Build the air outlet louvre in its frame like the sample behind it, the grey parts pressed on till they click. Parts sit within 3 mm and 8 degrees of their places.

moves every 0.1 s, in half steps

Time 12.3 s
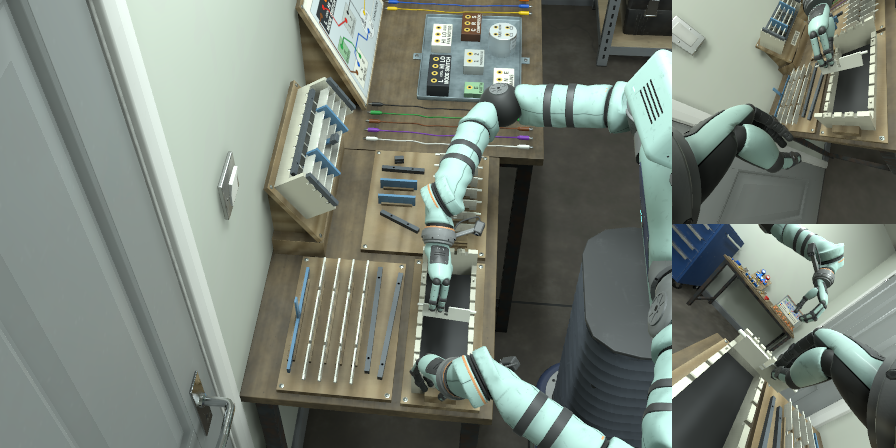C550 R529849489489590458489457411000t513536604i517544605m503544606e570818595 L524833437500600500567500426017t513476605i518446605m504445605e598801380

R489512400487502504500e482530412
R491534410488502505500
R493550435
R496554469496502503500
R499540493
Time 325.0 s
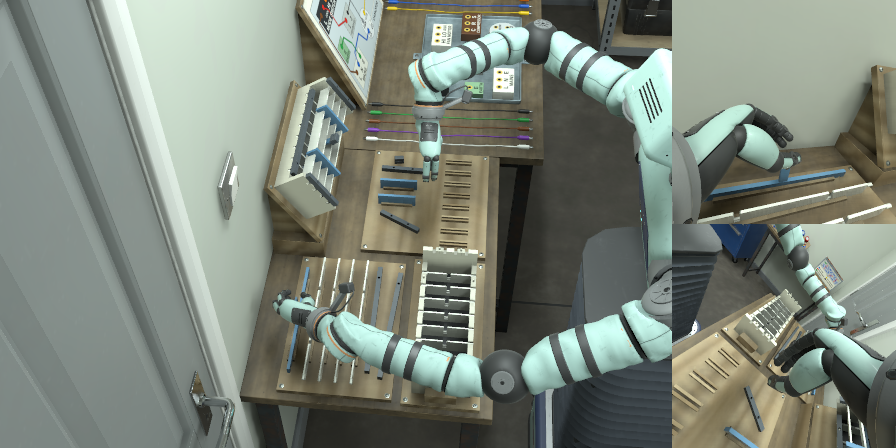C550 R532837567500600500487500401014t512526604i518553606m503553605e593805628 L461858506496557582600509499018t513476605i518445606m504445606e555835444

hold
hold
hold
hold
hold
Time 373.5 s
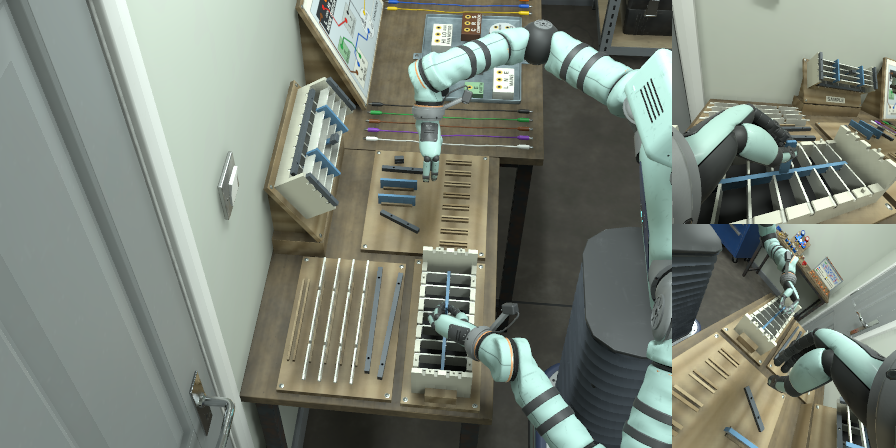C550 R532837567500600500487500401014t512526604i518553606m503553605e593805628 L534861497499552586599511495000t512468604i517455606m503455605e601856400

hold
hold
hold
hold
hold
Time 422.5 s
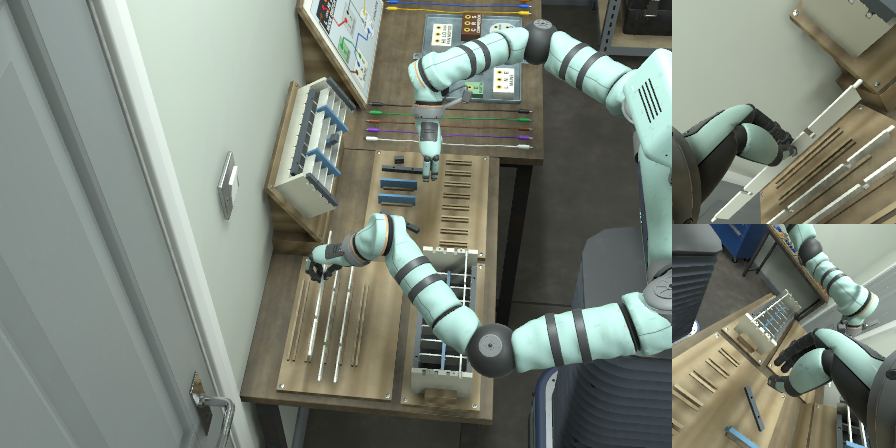C550 R532837567500600500487500401014t512526604i518553606m503553605e593805628 L476850514481598503597519487000t513465604i518457606m504456605e550822448

L599482488e511516449
L606496487501500498500
L606500487
L606500487
L606500487
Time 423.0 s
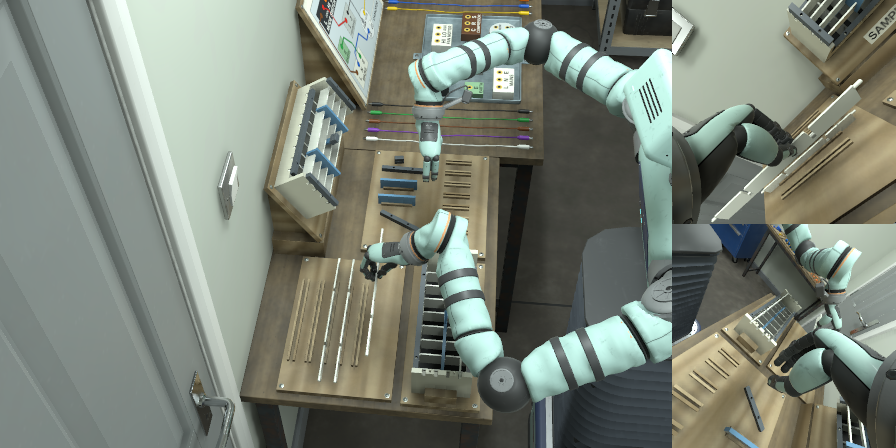C550 R532837567500600500487500401014t512526604i518553606m503553605e593805628 L504848510481598504597520487000t513465604i518457606m504456605e554828435

L607500490502500496500e512514477
L608502488
L606504487
L600506489
L576516492
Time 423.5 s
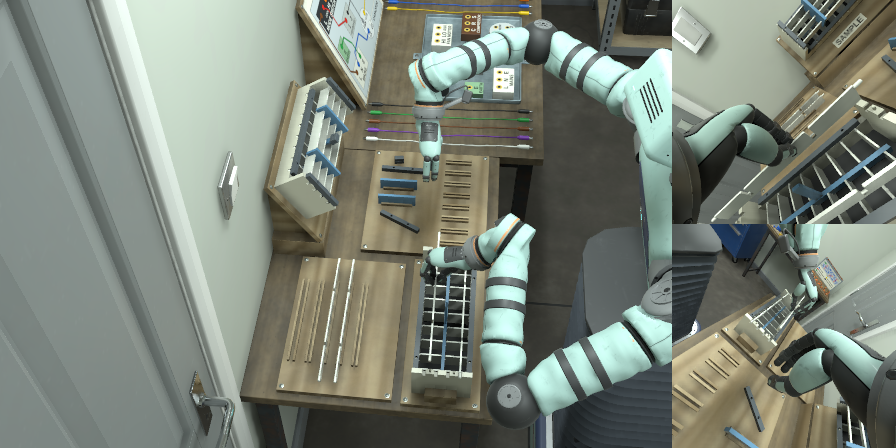C550 R532837567500600500487500401014t512526604i518553606m503553605e593805628 L532849507481598505597519487000t513465604i518457606m504456605e557832430

L549526496
L526520498
hold
hold
hold
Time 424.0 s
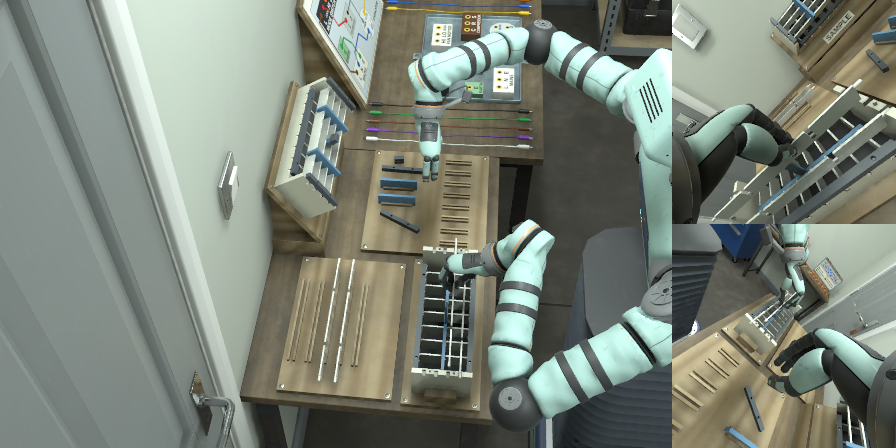C550 R532837567500600500487500401014t512526604i518553606m503553605e593805628 L539853506482598505597518487000t513465604i518457606m504456605e558835430

L503508499
L503520499503502499500
L503518499
L503510499502500501500
L502504496
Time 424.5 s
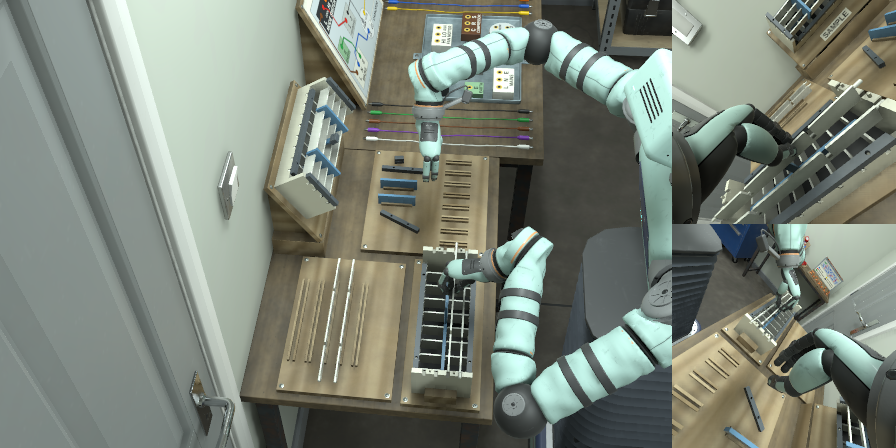C550 R532837567500600500487500401014t512526604i518553606m503553605e593805628 L539857506482598506597518487000t513465604i518457606m504456605e560838429

L502502496
L502506496497500501500
L503510499
L503510499497500501500
L503510499497500501500t506462474i496531480
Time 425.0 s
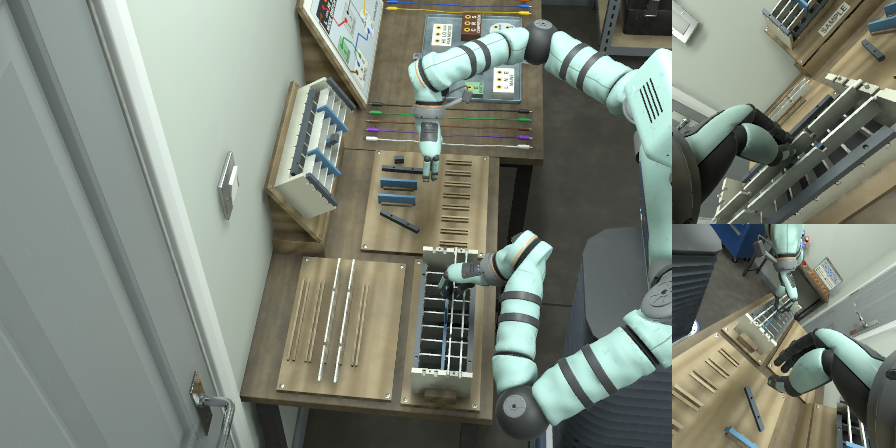C550 R532837567500600500487500401014t512526604i518553606m503553605e593805628 L539860506482598504597519486000t513465604i518457606m504456605e561839428

L503510499
L503508499
L503504499
hold
hold
Lt503479490i498517492m500508496
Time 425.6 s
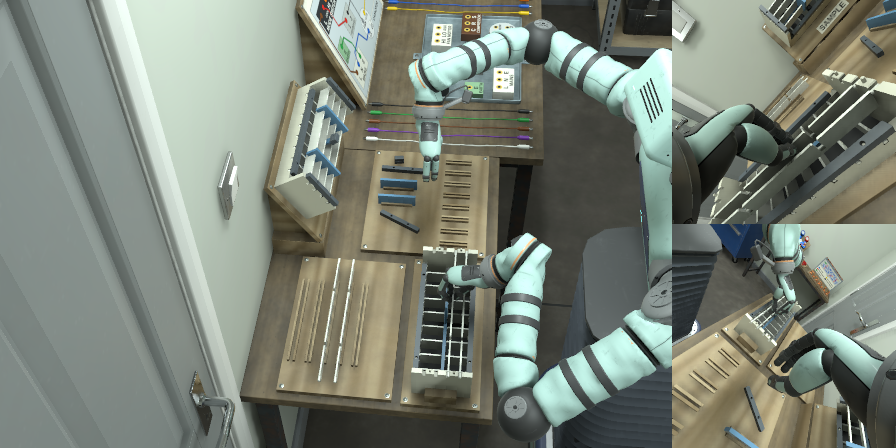C550 R532837567500600500487500401014t512526604i518553606m503553605e593805628 L539862506482598504597519486000t513465604i518457606m504456605e561840428

L500498500t500501500i500501500m500501500
Li500499500m500499500
Lt500501500i500498500m500498500
L500498500t500501500i500498500m500497500
Lt500502500i500497500m500497500
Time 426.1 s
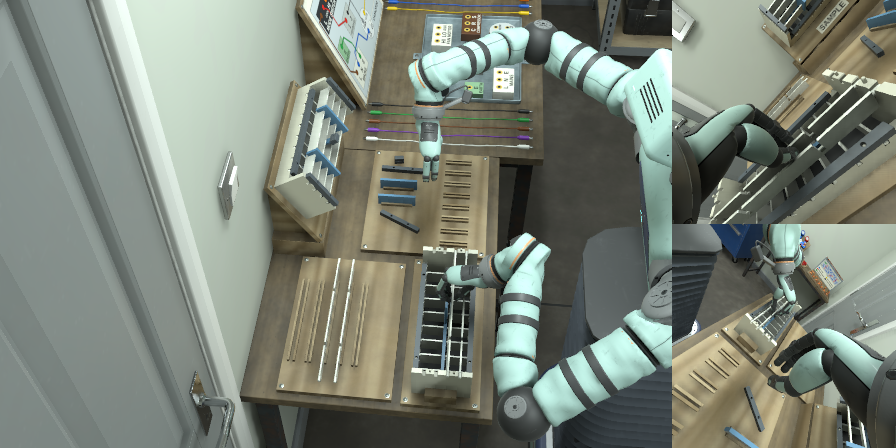C550 R532837567500600500487500401014t512526604i518553606m503553605e593805628 L538862506482598504597518486002t513469604i518454606m503454605e561840428

L501496498t500507500i500491499m500493500
L501494498t500507500i500492499m500495500
L503488499t500504500i500495500m500496500
L501480498t500502500
L493468501
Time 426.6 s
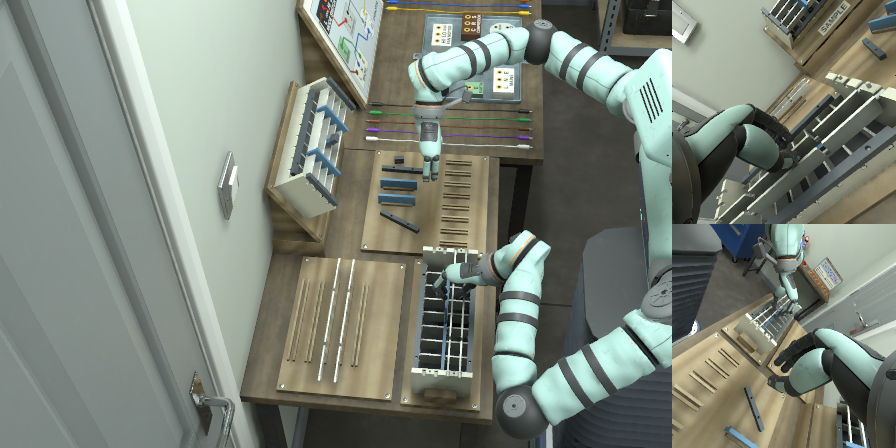C550 R532837567500600500487500401014t512526604i518553606m503553605e593805628 L537859506482598504597519486014t513475604i518447606m503448605e561839428

L478460502t500499500i500501500
L448466505
L419476508
L408486509500500500500
L403494509
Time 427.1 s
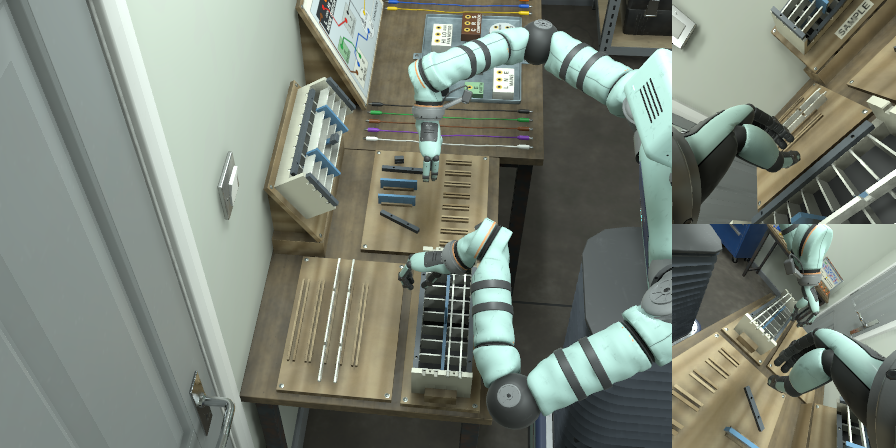C550 R531837567500600500487500401014t512526604i518553606m503553605e593805628 L518853508483598503598517486013t513474604i518448606m504448605e557833431

L402496510499500502500
L402496510e483476525
L403498509
L403498509
L406504508
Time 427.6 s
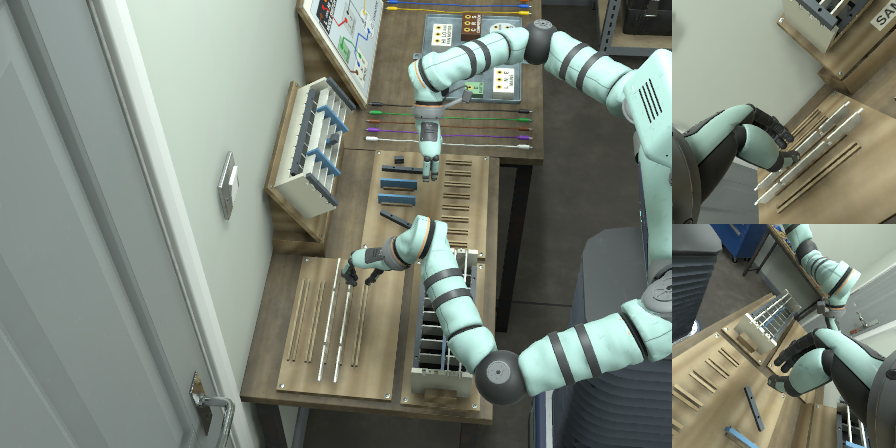C550 R532837567500600500487500401014t512526604i518553606m503553605e593805628 L491854512483599503598517486013t513474604i518448606m504448605e553827438

L412516509
L434546506499500502500
L459570501
L483566498
L497550496
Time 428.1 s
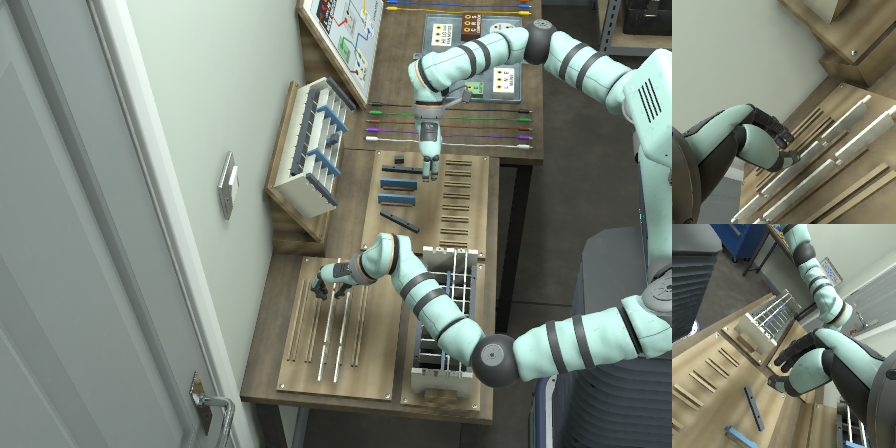C550 R531837567500600500487500401014t512526604i518553606m503553605e593805628 L478868513483599502598517486013t513474604i518448606m504448605e552829448

L504526497
L503506499
L503500499
hold
hold
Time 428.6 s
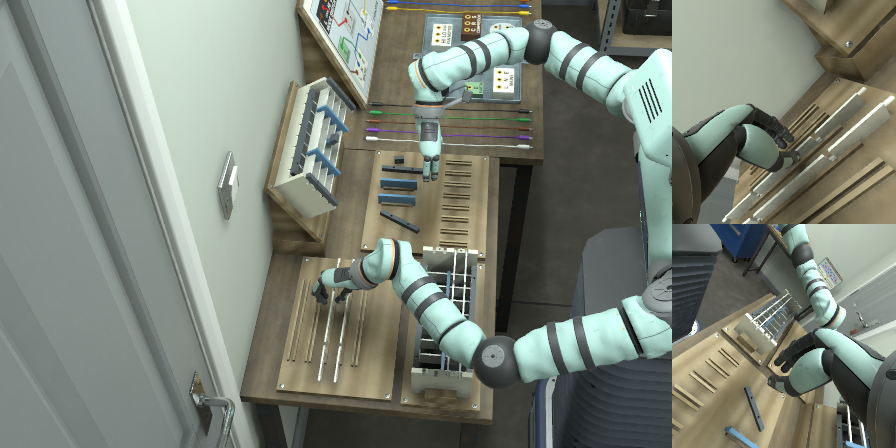C550 R532837567500600500487500401014t512526604i518553606m503553605e593805628 L478871513482598502597518486013t513474604i518448606m504448605e553831448

hold
hold
L502496496
hold
hold
hold
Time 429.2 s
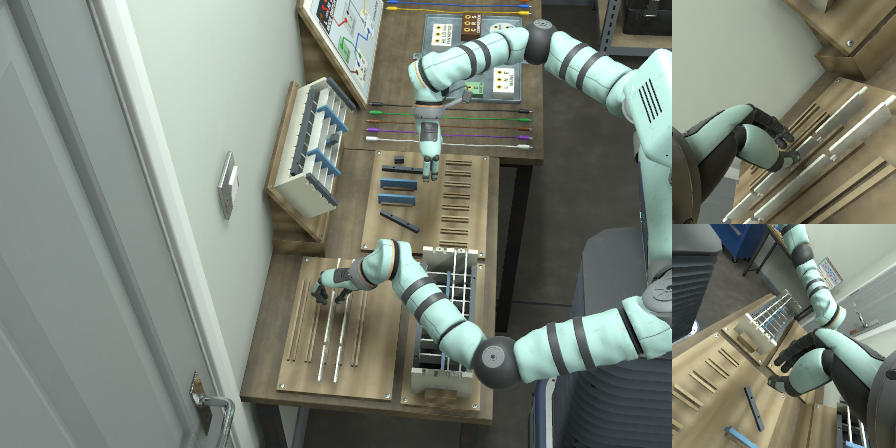C550 R532837567500600500487500401014t512526604i518553606m503553605e593805628 L478871513482598502597518486013t513474604i518448606m504448605e553831448

L503504499502500501500t500496501i500506500m500505500
L503510499e501500503
L504514497t500496500i500507499m500505500
L504510497t500494499i500507499m500506499
L503506499t500493500m500505500
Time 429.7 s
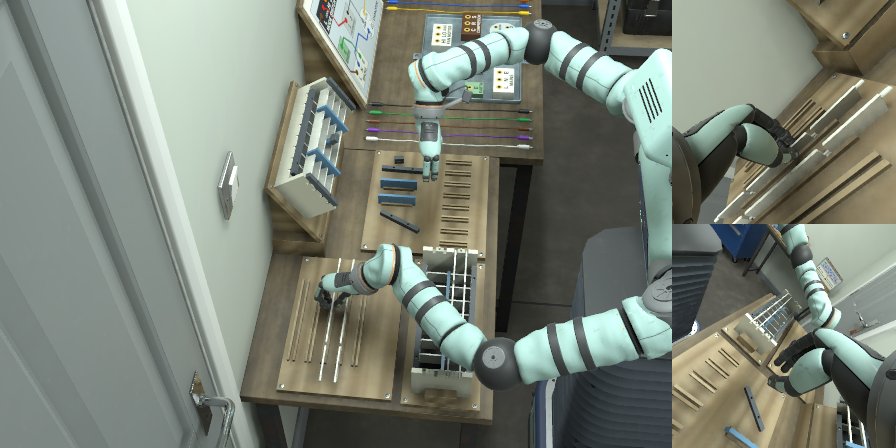C550 R532837567500600500487500401014t512526604i518553606m503553605e593805628 L478874513482598503597518486002t513469605i518455605m504453605e553832448

Lt500495500i500503500m500505500
Lt502485493i499510495m500504497
Lt504470482i497521488m501509493
Lt507460470i497528481m501513490
Lt507461472i496527482m501513492
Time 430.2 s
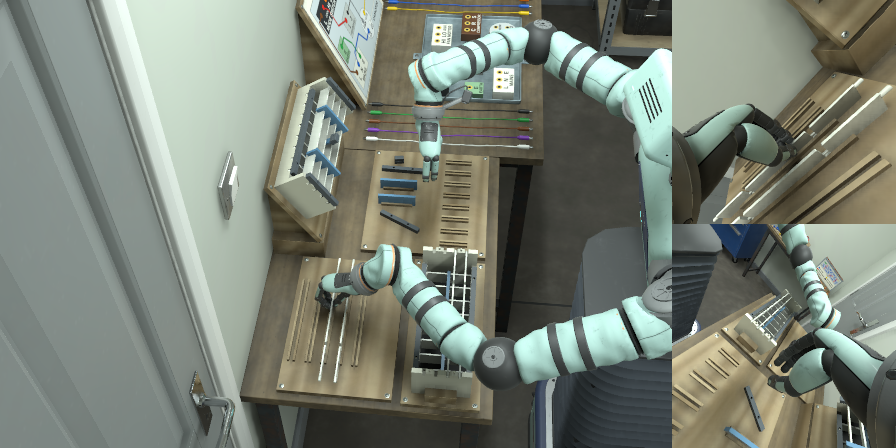C550 R531837567500600500487500401014t512526604i518553606m503553605e593805628 L478874513482598503597518486000t513465604i518457605m504456604e553832448

Li497528482m500514492
L504492497t507463473
L504472497i497528481
L503450499
L503424499
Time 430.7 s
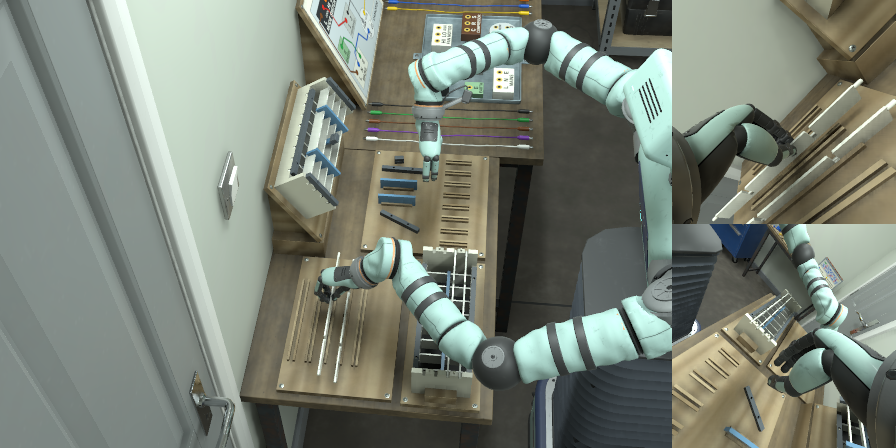C550 R531837567500600500487500401014t512526604i518553606m503553605e593805628 L478867513482598503597518486000t513465603i518456605m504456605e553830447

L508406497
L528408494e491464482
L553422494e495474470
L579450491e503496463
L596480489501500498500e511514461
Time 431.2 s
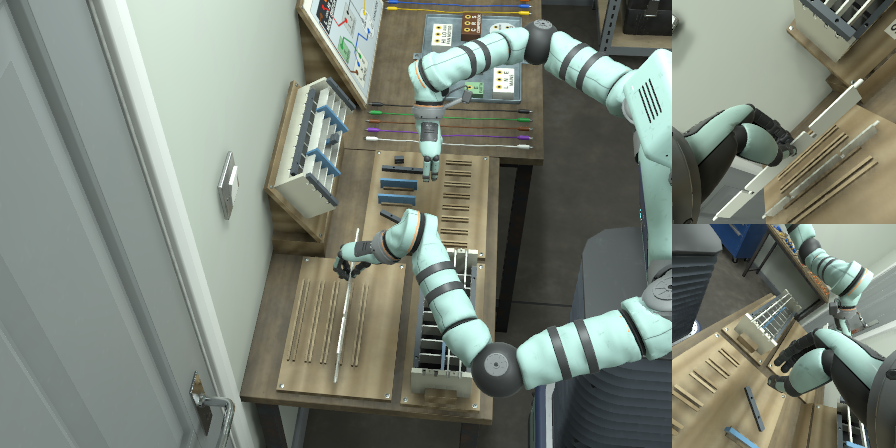C550 R532837567500600500487500401014t512526604i518553606m503553605e593805628 L491848512481598503597519486000t513465603i518456605m504456605e551823440

L601494487e515518463
L603498488501498498500e515518467
L605500489e512518472
L605500489501500498500e511516479
L602504490e511514483
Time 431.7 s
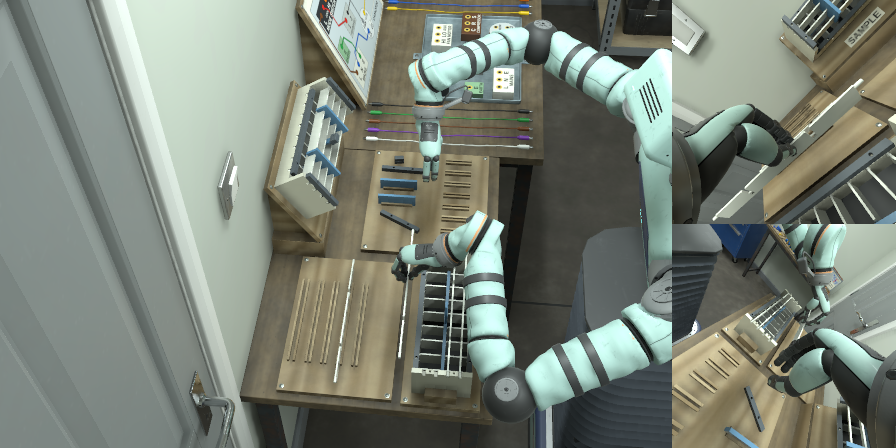C550 R532837567500600500487500401014t512526604i518553606m503553605e593805628 L519848508481598505597519487000t513465603i518456605m504456605e555828431

L598508490e510514489
L576518492t507463474e507518495
L550526494
L523518499502500496500
L507504499501500498500
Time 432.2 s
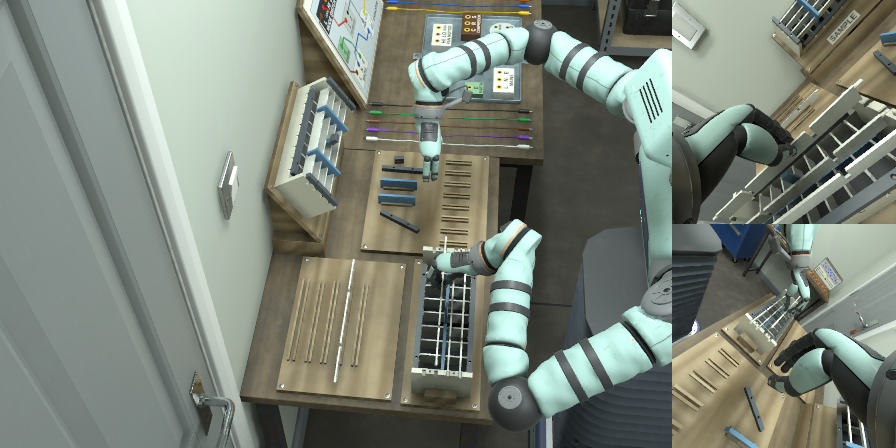C550 R531837567500600500487500401014t512526604i518553606m503553605e593805628 L533853507482598506597518487000t513465603i518456605m504456605e557832429

hold
hold
hold
hold
L503510499501500498500
L502522501
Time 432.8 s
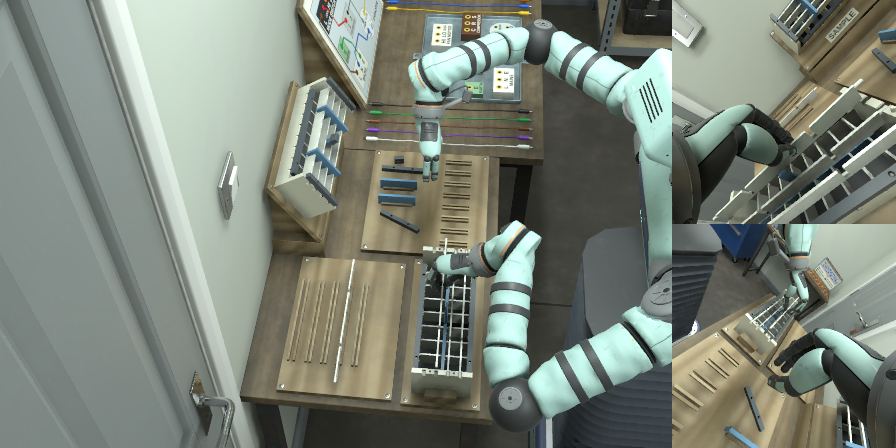C550 R532837567500600500487500401014t512526604i518553606m503553605e593805628 L533855507483598505598517487000t513465603i518456605m504456605e558833429

L501518498
L501508498
L502504496
L503504495
L502506496498500499500
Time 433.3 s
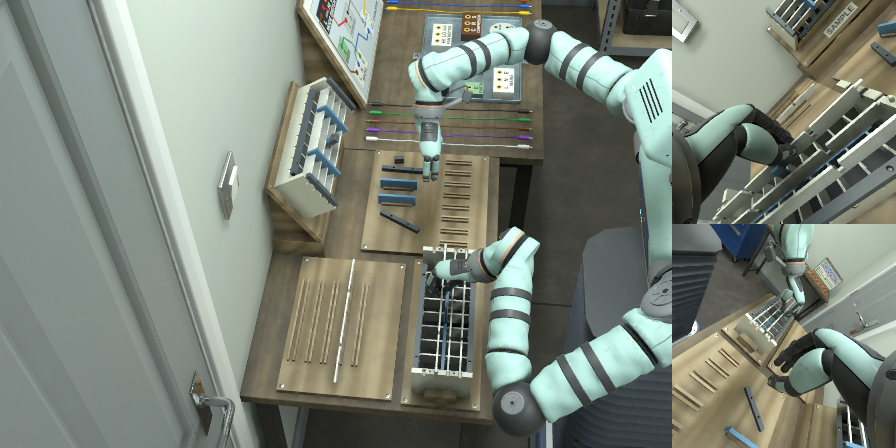C550 R532837567500600500487500401014t512526604i518553606m503553605e593805628 L533858506483598505598517487000t513465603i518456605m504456605e559835428

L503508499496500500500
L503510499t506464475i497529480
L503512499
L503510499
L503508499
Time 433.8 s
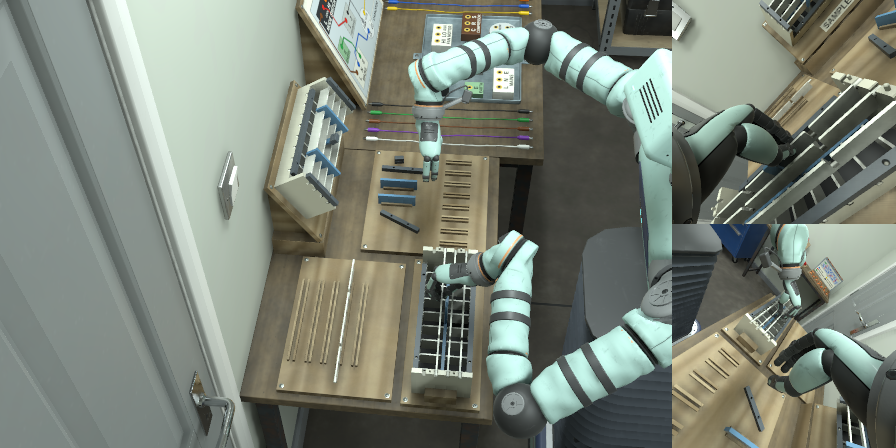C550 R532837567500600500487500401014t512526604i518553606m503553605e593805628 L533861506483599504598517487000t513465603i518457605m504456605e560837428

hold
hold
Lt505471484i498523487m501511494
L500498500t501489496i499508496m500504498
Lt500501500i500499500m500499500
Lt500501500
